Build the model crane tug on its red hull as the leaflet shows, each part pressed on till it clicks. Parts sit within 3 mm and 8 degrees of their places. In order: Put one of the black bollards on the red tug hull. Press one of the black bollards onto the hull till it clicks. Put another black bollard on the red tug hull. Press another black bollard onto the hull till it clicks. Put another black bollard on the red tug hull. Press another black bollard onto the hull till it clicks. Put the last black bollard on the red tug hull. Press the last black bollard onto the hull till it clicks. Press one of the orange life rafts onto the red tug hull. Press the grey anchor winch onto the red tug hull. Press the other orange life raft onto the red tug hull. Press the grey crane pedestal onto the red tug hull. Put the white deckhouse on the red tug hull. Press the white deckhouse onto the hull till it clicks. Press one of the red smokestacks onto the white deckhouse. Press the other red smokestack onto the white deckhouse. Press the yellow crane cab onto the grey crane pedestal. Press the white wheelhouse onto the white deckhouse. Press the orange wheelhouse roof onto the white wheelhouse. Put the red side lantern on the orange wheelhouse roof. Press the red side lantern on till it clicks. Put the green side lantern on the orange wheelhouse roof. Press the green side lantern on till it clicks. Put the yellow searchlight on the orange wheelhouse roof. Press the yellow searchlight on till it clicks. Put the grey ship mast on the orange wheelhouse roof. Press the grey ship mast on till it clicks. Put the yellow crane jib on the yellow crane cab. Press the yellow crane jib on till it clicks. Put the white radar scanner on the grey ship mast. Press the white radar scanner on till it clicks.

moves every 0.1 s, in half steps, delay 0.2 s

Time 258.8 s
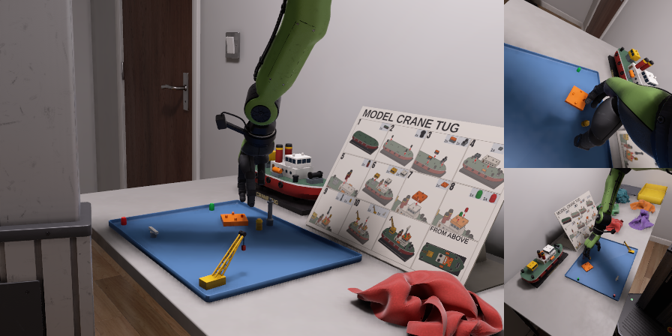C512 R497576544503599484486517598066t515506624i524588626m507588626r490540566e521463497

hold
hold
hold
hold
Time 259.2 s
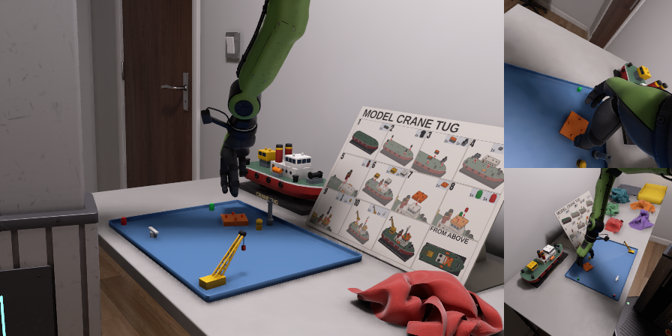C512 R492576552504599484482517597066t515506624i524588626m507588626r490540566e519463503

hold
hold
R501500497500502500500
hold
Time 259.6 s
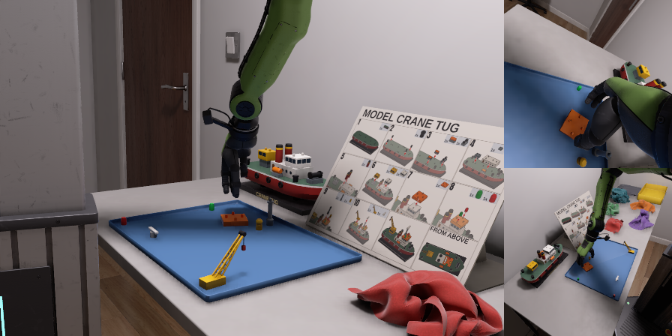C512 R492576552504599484482516597066t515506624i524588626m507588626r490540566e519463502

hold
hold
R505526497509500503500
R509552492519500507500
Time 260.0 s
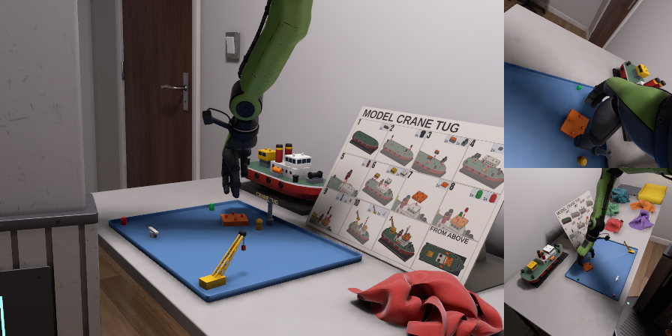C512 R492576551503599484483516597066t515506624i524588626m507588626r490540566e519463502

R507564488520502506500
R503558493518502502500
R499544498512500500500
R498530501506500498500
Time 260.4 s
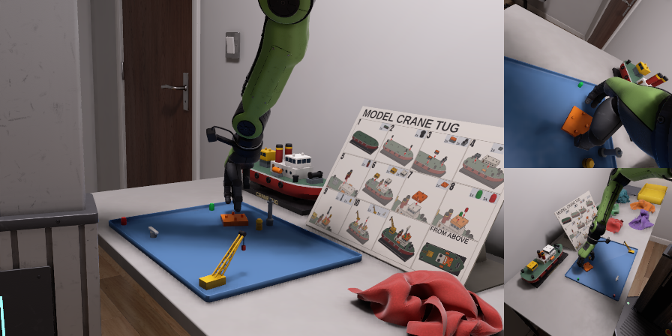C512 R494584550500600494483506598066t515506624i524588626m507588626r490540566e514476489

R498516501
hold
hold
hold
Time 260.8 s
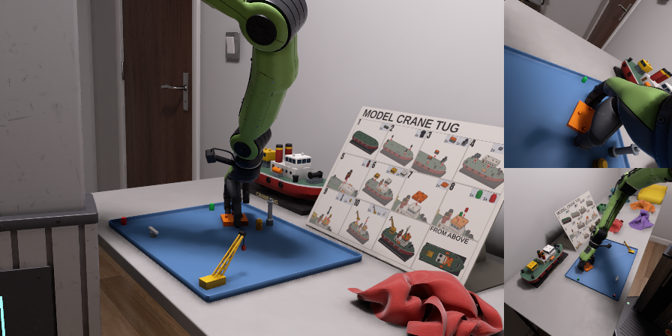C512 R493591551500600500483500599066t515506624i524588626m506587625r490540566e509485483

Rt500505500i500496500m500496500
Rm500495500
Ri500495500
Rt500505500i500495500m500495500
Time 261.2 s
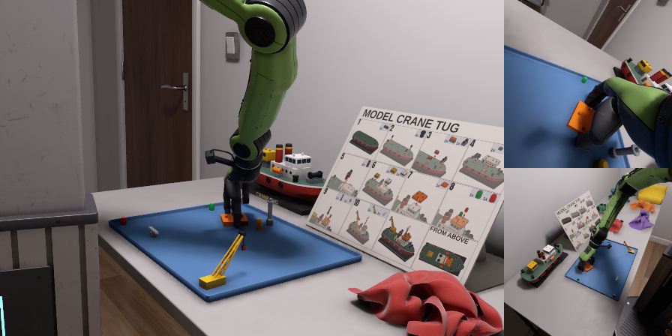C512 R493591551500600500483500599065t515506624i524587626m506586625r490540566e508486483

Rt500505500m500495500
Rt500505500i500495500m500495500
Rt500505500i500495500m500495500
Rt500499500i500495500m500501500
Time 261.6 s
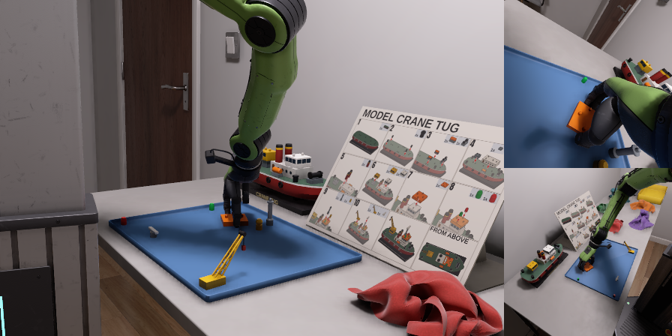C512 R493591551500600500483500599056t515511624i524584625m506581625r490540566e508486483

Ri500495500
Ri500495500
hold
Rt500501500i500495500
Ri500498500
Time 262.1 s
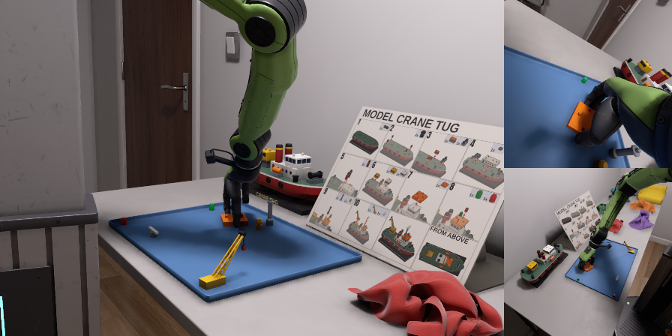C512 R493591551500600500483500599055t515510624i524580626m506581625r490540566e508486483

Rt501512499i499495499m500495499r500500499
Rt501523497i499489498m500490498r500500497
Rt502530494i498484497m500486497
R502496499r500500497
R503474501494498502500t502530494i498484498m499486497r500500497
R502448503487498501500
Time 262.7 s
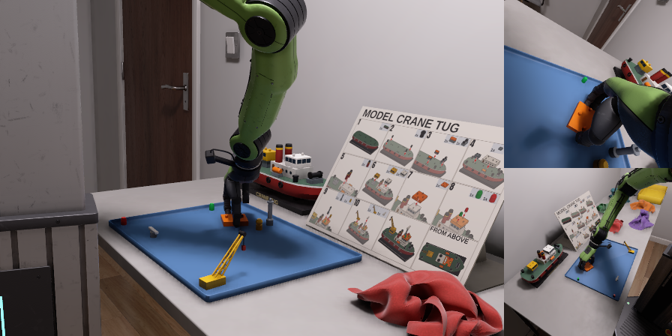C512 R493591551500600500483500599051t515513624i524579625m507579625r490541564e508486483

R501430504479498497500r500500497
R496430505476500492500
R492440505477506484500i499484497r500501497
R491452504485510477500
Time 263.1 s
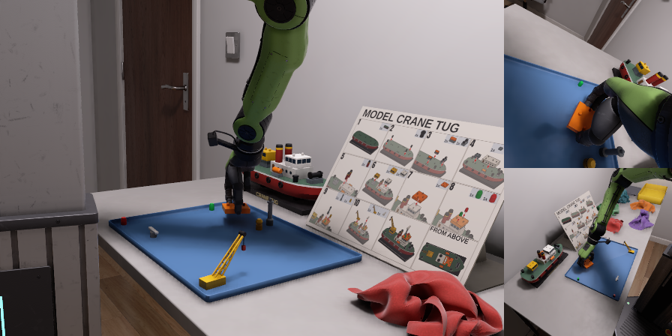C512 R494582551501600492482508598050t515513624i523578625m506578625r490541561e516473491

R492462503494516476500
R495468503502522477500r500501498
R499470510508528483500
R502470522511532488500
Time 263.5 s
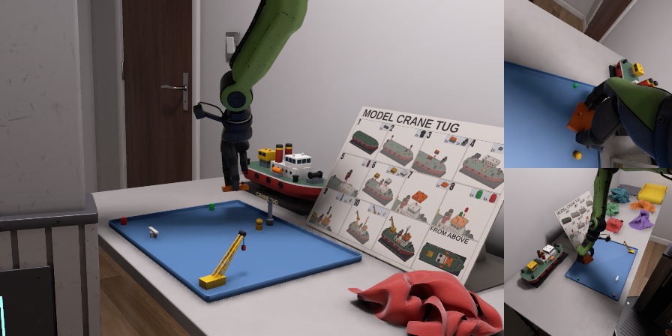C512 R493571552515597480494521598050t515513624i524578625m506578625r490542558e519458510

R507464548516528492500
R510458574521522491500
R518458593523516492500
R528464599526514493500
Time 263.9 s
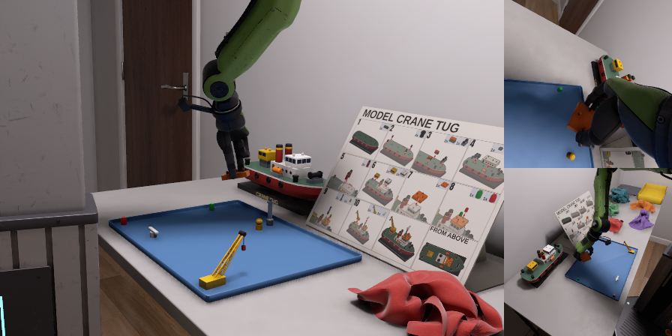C512 R493565557519597484514513598050t515513624i524578625m506578625r490542556e519457513

R540468598528516491500
R548470593528520491500
R553472592526524493500
R554472594524528494500
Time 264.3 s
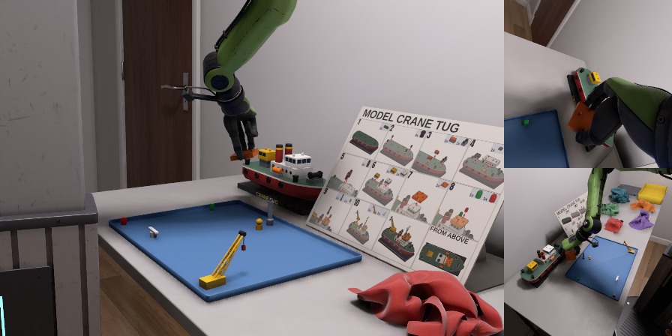C512 R499557577524597499526494596050t515513624i524578625m506578625r490542556e518458516

R551474593523532495500
R548476593519534497500
R542476590516534499500
R533476588511534502500
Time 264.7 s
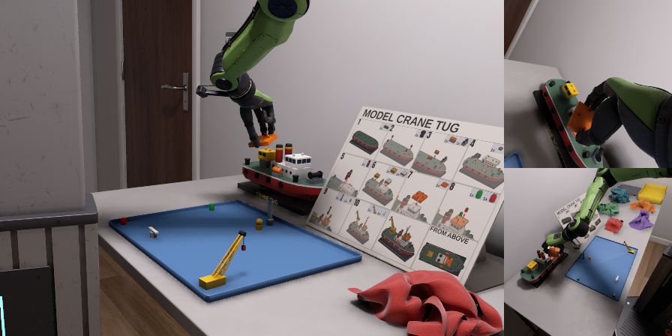C512 R510552596529595511544477587050t515513624i524578625m506578625r490542556e514474511

R521476587506532506500
R508476586502530511500
R494476583497526514500
R481476581495524518500
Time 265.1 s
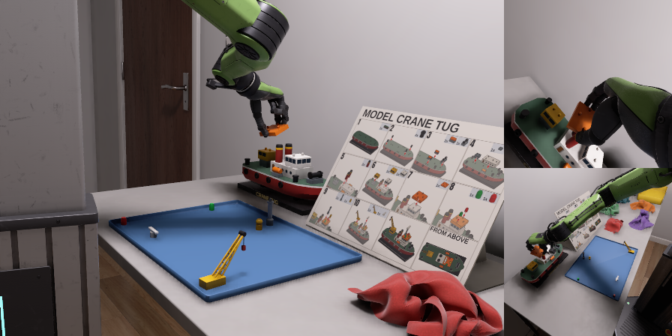C512 R517548614530595511564472571050t515513624i524578625m506578625r490542556e502492520

R466474577490520521500
R459474572489514524500
R462476563493508522500
R472480552496504517500
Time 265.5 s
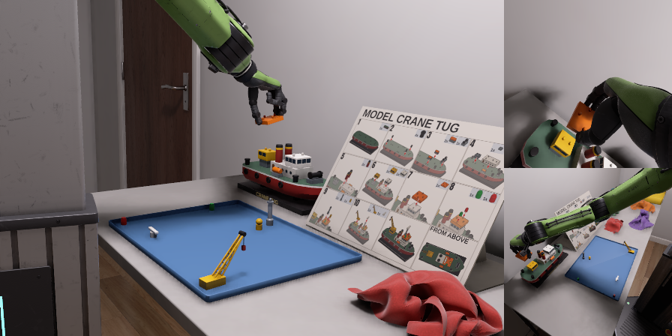C512 R513543631519598502579484559050t515513624i524578625m506578625r490542556e486496540

R484488530499500510500
hold
R500500500
hold
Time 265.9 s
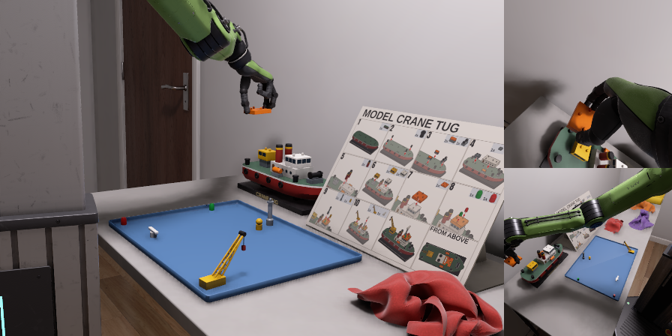C512 R507540642507600497583496556050t515513624i524578625m506578625r490542556e476491554

hold
hold
hold
B496500499
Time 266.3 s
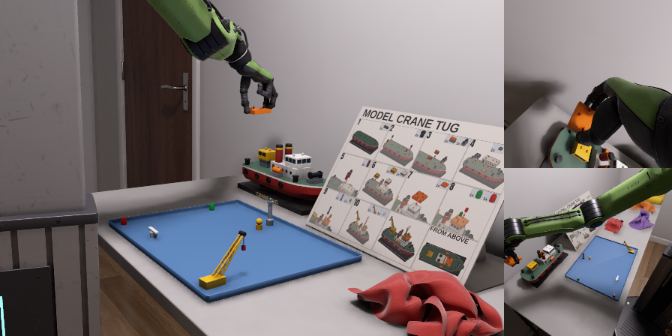C512 R507540642507600497583496556050t515513624i524578625m506578625r490542556e476491554

B485500496
Rt501530494r500501500 B470500492
B456501487
B446501483
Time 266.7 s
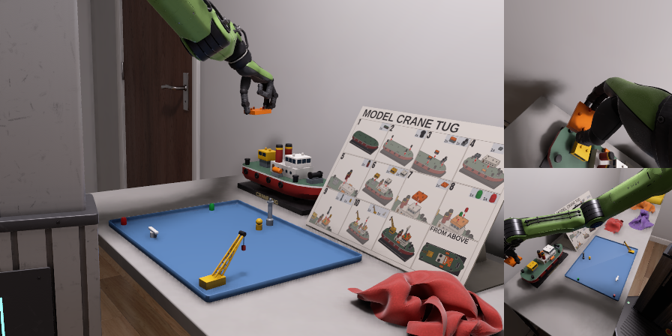C512 R507540640507600497583496556050t515513624i524578625m506578625r490542556e476491552

B441501483
B443501485
B450501487
B461501490
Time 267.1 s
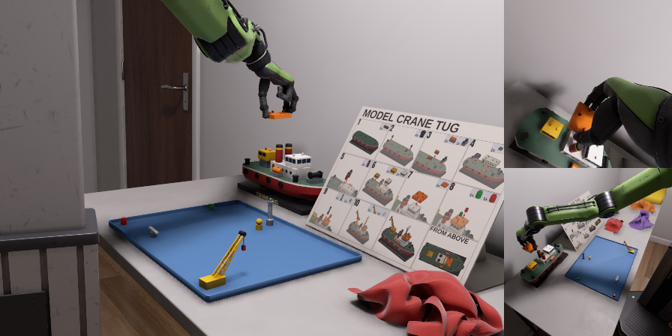C512 R521539615507600497585496553050t513513624i524578625m506578625r490543556e486491529

B476500495
hold
hold
hold
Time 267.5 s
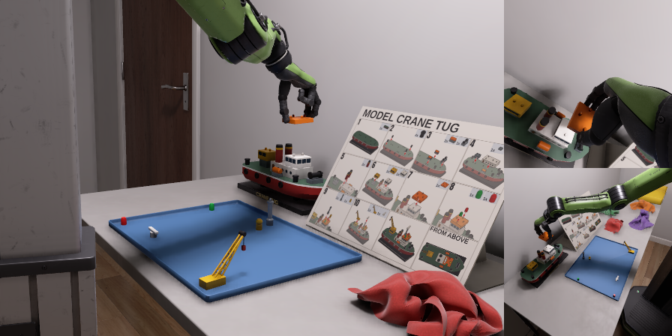C512 R532539595506600498586496550050t513513624i524578625m506578625r490543556e494491511

hold
Rt504530493
hold
hold
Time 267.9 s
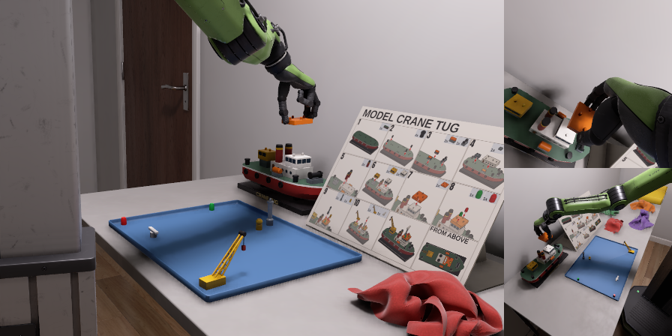C512 R531540597507600497586496550050t513513624i524578625m506578625r490543556e494491511

hold
hold
hold
R504528499501500502500
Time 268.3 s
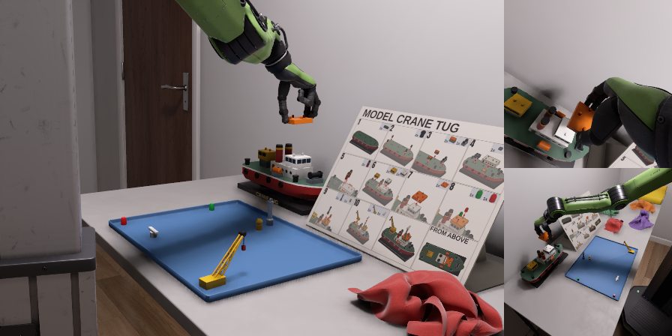C512 R531540596507600497586496550050t514513624i524578625m506578625r490543556e494491511

R508558501501498504500
R507576502502496506500
R505572504504496505500
R503560500504498505500
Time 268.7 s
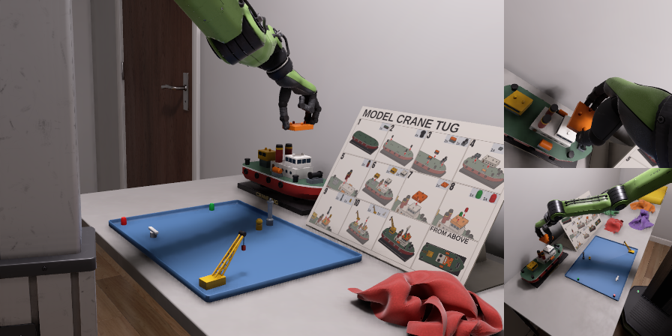C512 R532546596505600497586497551050t514513624i524578625m506578625r490543556e492491512

R502540499504498505500
R500524497
R499516498
R500508500
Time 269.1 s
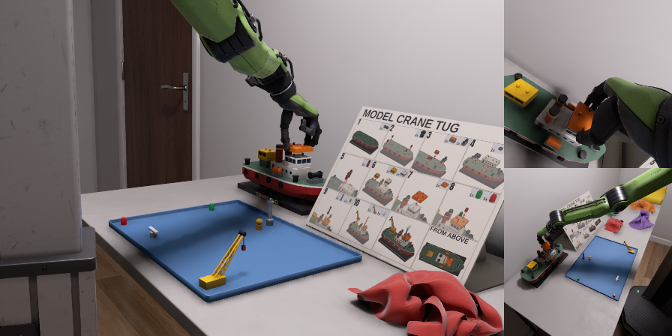C512 R532558596501600499585500553050t514513624i524578625m506578625r490543556e489491515

R499506498500500500500
hold
hold
hold
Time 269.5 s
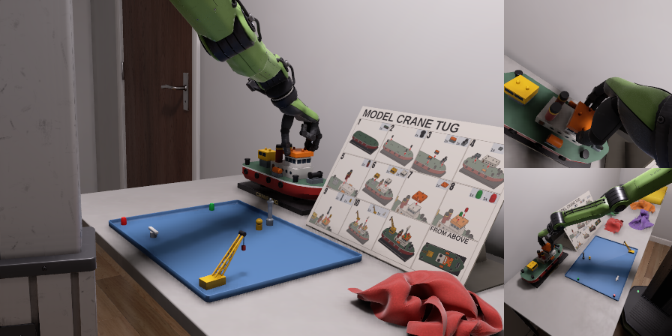C512 R533560596500600500585500553050t514513624i524578625m506578625r490543556e489491515

hold
R499506498t504541488i498478495m500480493
R499512498501500502500t504544486i498476495m500478493
R499518496t504545486
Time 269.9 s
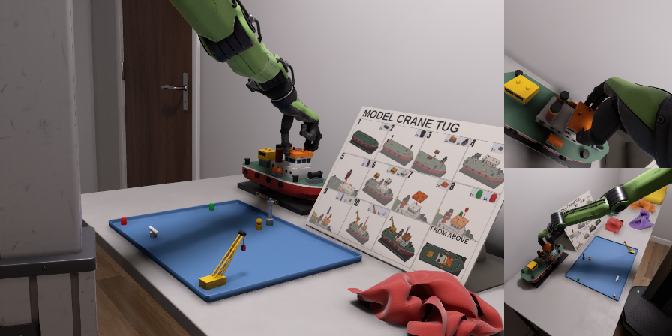C512 R533561596500600500585500553050t514513624i524578625m506578625r490543556e489491515

R498524494501498502500t505545485i498476494
R498532494
R498536491
R497536492t505546485m499479494
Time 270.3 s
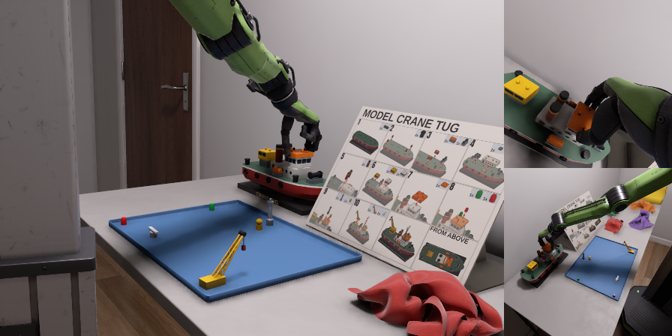C512 R533561596500600502584499553049t514513624i524578625m507578625r490543556e488490516

R497532492
R498516497
R497500500493502500500
R498500501
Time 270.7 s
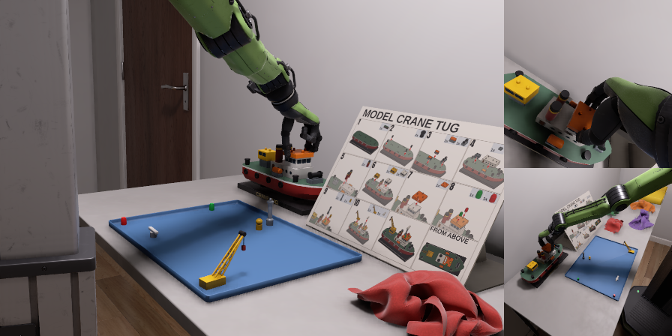C512 R533562596500600504584498554049t515513624i524578625m506578624r490543556e488489516

R497500500
hold
hold
R500500500500500500500
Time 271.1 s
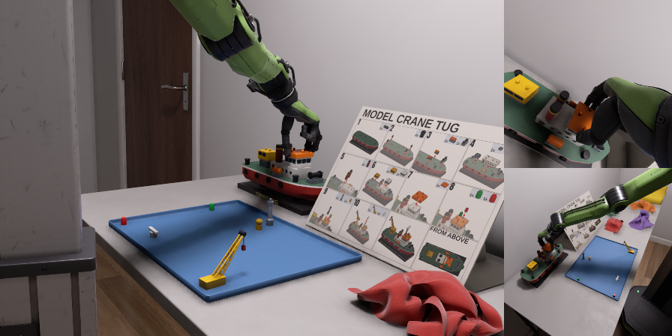C512 R533561596500600501585500553049t514513624i524577625m506578625r490543556e488490516

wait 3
Rt504540489i498480496m499482494
Rt501517498i499492499m500492498
Rt500499500i500501500m500501500
Rt500498500i500502500m500502500
Rt500498500i500503500m500503500
Rt500497500i500504500m500504500
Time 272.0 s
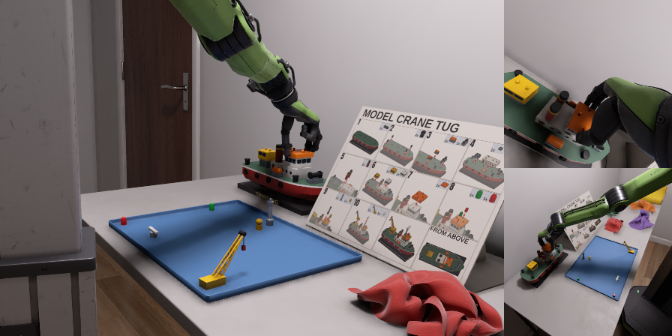C512 R533561596500600501585500553053t514511624i524579625m506579625r490543556e488490516

Rt501493499i500507500m500507500r500498504
Rt501496500i500505500m500504500r500499505
R498498501t501500500i500501500m500501500r500499505
R498480501499500498500i500499500r500499505
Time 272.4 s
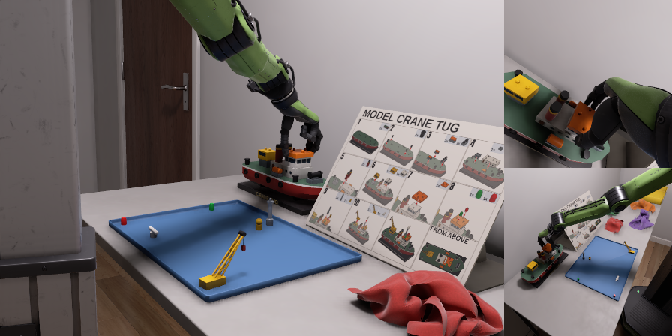C512 R533561596500600501585500553063t515506624i524585625m506585625r490542558e488490516

R496456501498502494500t500503500r500499505
R477444500495496494500r500499504
R450450500492488493500
R422472506494478495500
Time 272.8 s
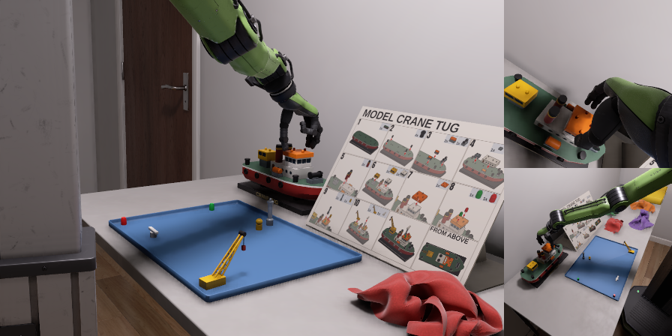C512 R532555596503600500585498553062t515508624i524585625m506585625r490541565e490491514

R404494512498468497500
R394508509500462497500
R392514503500462497500
R390516493502462499500
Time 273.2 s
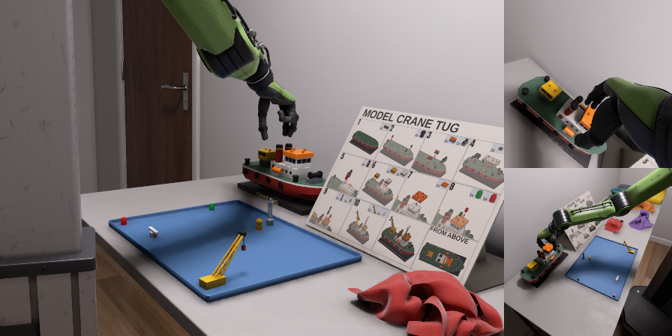C512 R513551598507600498571496570061t515508624i524585625m506585625r490541566e488500507

R390516487502462499500
R389518479500464500500
R388518471500464500500
R392520463501466502500
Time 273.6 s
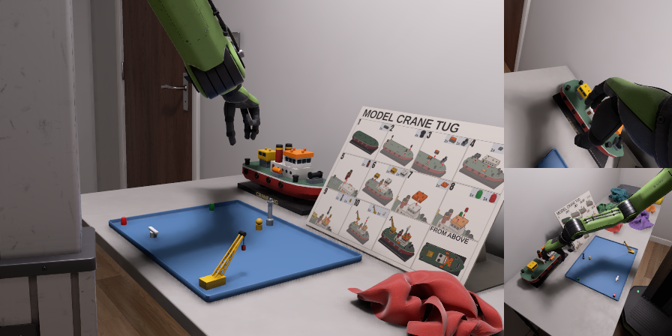C512 R491554595509600501550495587061t515508624i524585625m506585625r490541566e483508499

R396520455501466502500
R399520449500468503500
R402520443500468503500
R408520437500470503500
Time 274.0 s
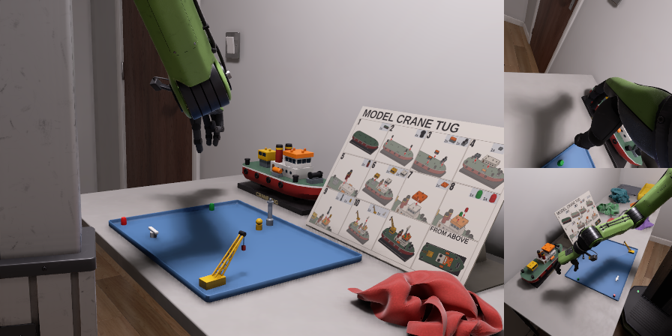C512 R472557587508600503530494595061t515508624i524585625m506585625r490541566e479515491

R412522429500472503500
R418522424498474504500
R424522419498474504500
R431524414498476504500
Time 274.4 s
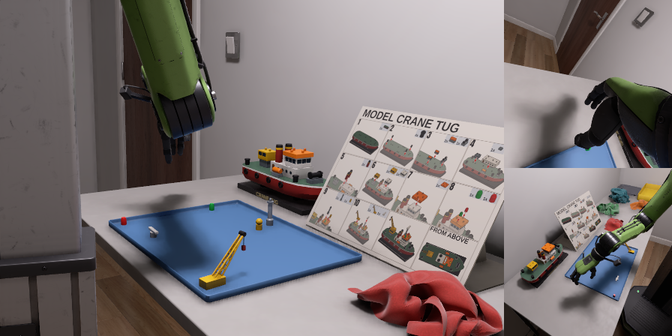C512 R454561573506600504509495599061t515508624i524585625m506585625r490541566e473521479

R434528409495478504500
R441532409495480504500
R445538411495480504500
R458542431495484504500
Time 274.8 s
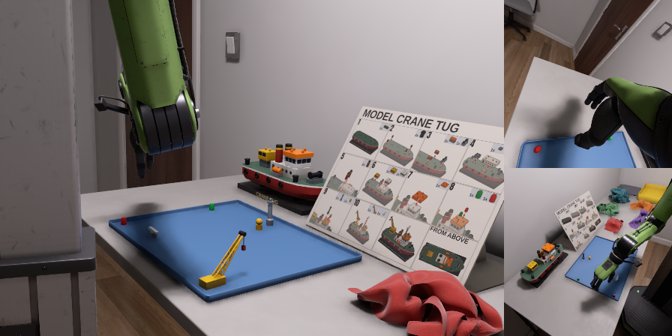C512 R440566555503600503492497600061t515508624i524585625m506585625r490541566e467525463

R469546456497490502500
R483534480
hold
R497502500
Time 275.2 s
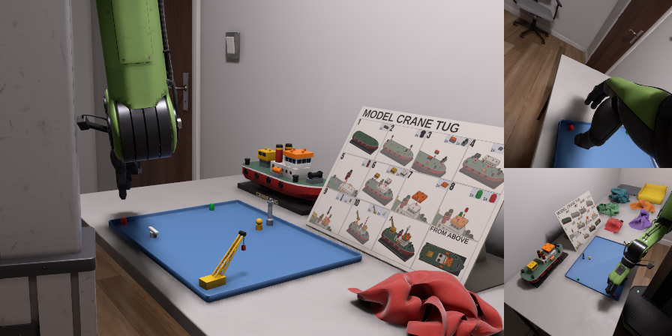C512 R433575542501600501482499598061t515508624i524585625m506585625r490541566e461526449

hold
R499500498500500500500
hold
R500502500t500508500i500493500m500493500
R500508500t500513500i500488500m500488500
R500514500t500512500i500488500m500488500
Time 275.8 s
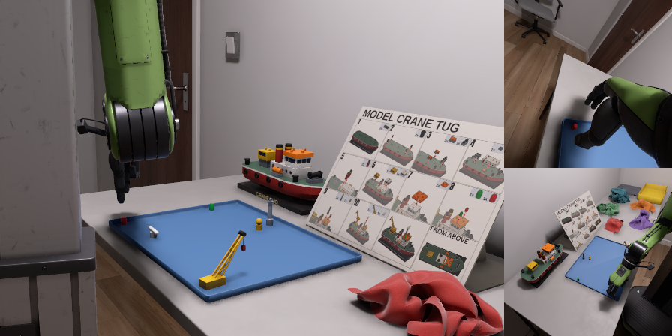C512 R432576542500600501482499598061t515508624i524585625m506585625r490541566e461526448

R500518500t500511500i500488500m500488500
R500520500t500509500i500488500m500488500
R500522500t500509500i500490500m500490500
R500522500t500508500m500495500
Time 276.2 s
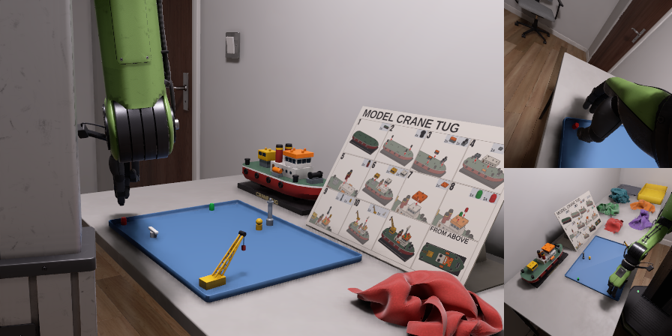C512 R432578542500600501482499598035t515521624i524572625m506571625r490541566e460526448

R502522499t500506499i499496499m500497499
R502520499t500499500i500499500m500499500
R500518500500500500500t500505498i499496499m500496499
R500514500t502518494i499491497m499491496r500500498
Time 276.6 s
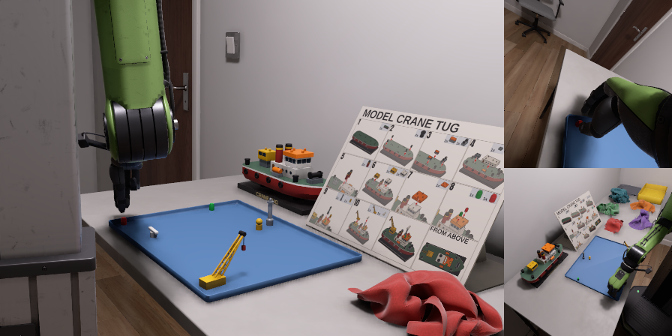C512 R432583542500600501482499598016t515531624i524562625m506562625r490541566e460526449

R500512500t500501500i500499500m500499500r500499500
R501512502t501507498i500497499m500497499r500500499
R500510500t499490504i501506502m501506503r500500501
R500508500
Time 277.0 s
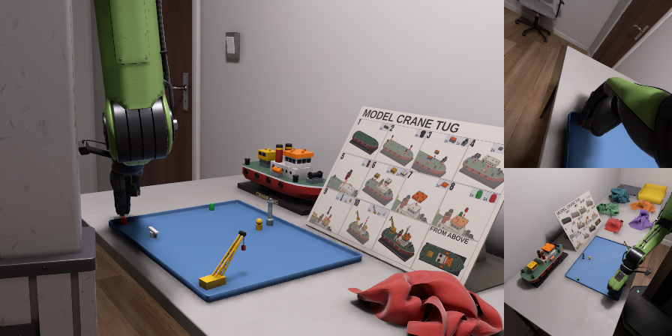C512 R433586542500600501482499598000t516542621i523555623m506555623r490540565e460526449

R498508501
R498508501
R500506500
R502506499
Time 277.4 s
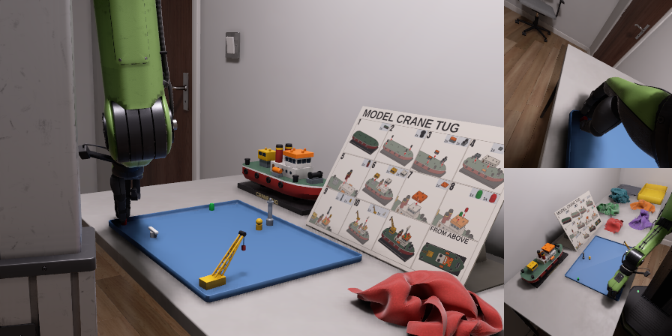C512 R433588542500600501482499598013t515533625i524561625m507561625r490540566e460527449

hold
Ri500502501
hold
Ri500503501
Rt500506500i500497501m500494500
Ri500496501
Rt500506500i500495500m500494500
Rt500506499i500493499m500494499
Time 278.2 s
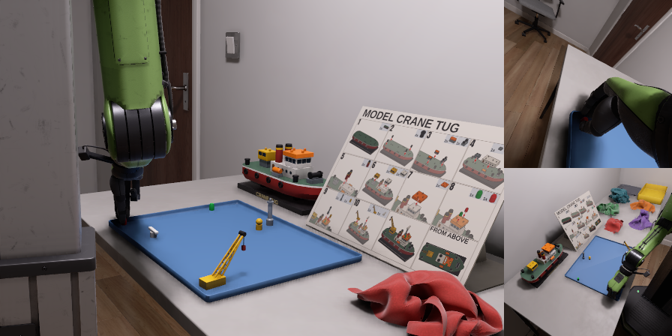C512 R432588542500600501482499598012t515533625i523559625m507560626r490540566e459527450

Rt500502499i500497499m500498499
R502506493t500506498i500497499m499496498r500500499
R504504492t500508497i499498499m499495497r500500497
R509502488
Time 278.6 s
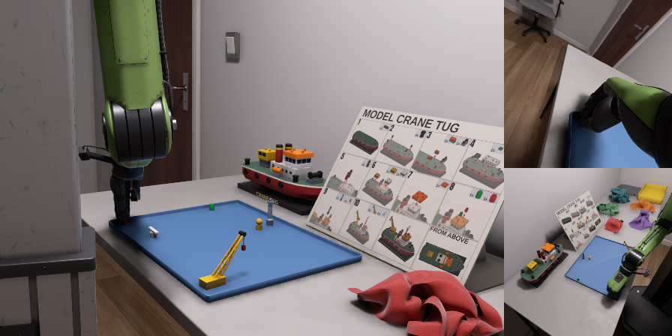C512 R432589543500600501482499598002t516538625i524553625m507556626r490540566e459527450

R512504486r500500497
R512504486m500494497r500500497
R510504487
Rt499506498r500500497
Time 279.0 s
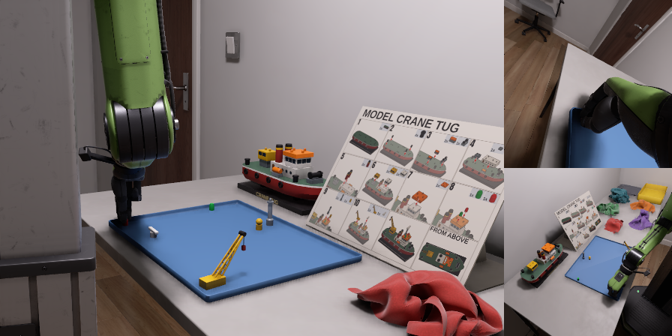C512 R434589541500600501482499598000t516539624i523552625m506557626r490540563e461526448

R502504496
Rr500501497
hold
R500500500500500500500
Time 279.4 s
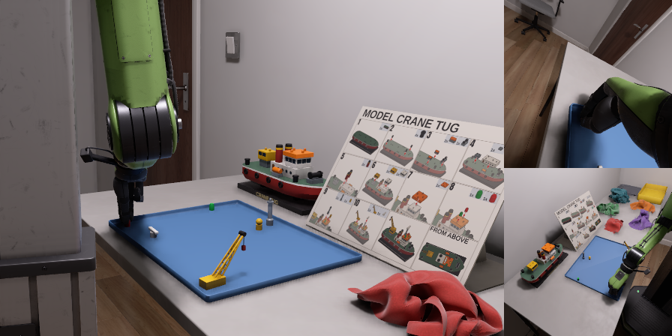C512 R435589539501600501482499598000t516539624i523552625m507557626r490540559e462526447

Rt499506498r500501499
hold
hold
Rt499504499m499495498
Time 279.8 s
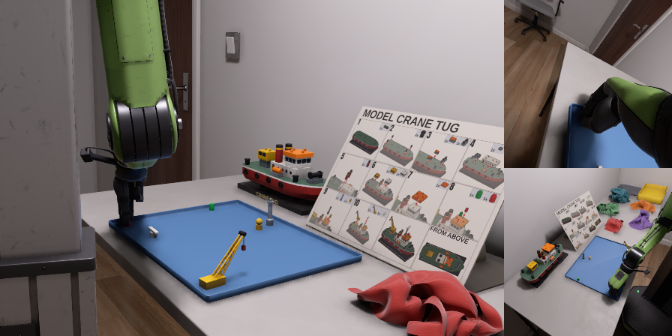C512 R435589539501600501482499598000t516539624i523552625m507557626r490542557e462526446

Rt500501500i500499500m500499500
Rt500499500i500501500m500501500
Rt500498500i500503500m500503500
Rt500497500i500504500m500504500
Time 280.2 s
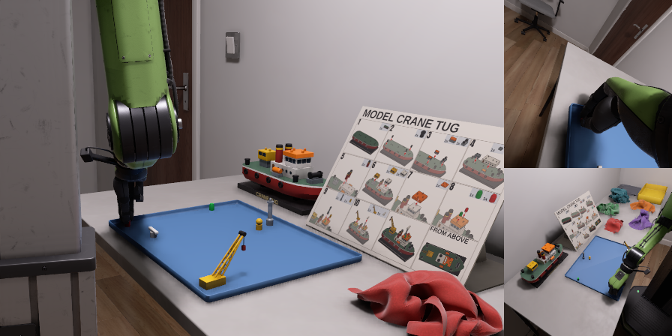C512 R435589539501600501482499598001t515539624i523552625m506557626r490542557e462526446

Rt500495500i500506500m500505500r500499501
Rt500494500i500508501m500505500r500499505
hold
Ri501504500m500501499r500499506
